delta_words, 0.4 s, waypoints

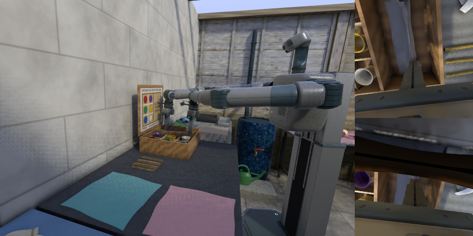R -69 337 1259, -7 100 2, 30 0 95, 2. L 104 335 1205, -7 100 2, 30 0 96, 2. Base. Camera 409, 1 19 98, 100 -4 0

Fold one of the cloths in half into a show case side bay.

R left 8 up 23 near 24 tipaway 0 close 2 L left 7 up 23 near 23 tipaway 0 close 2 B500500500
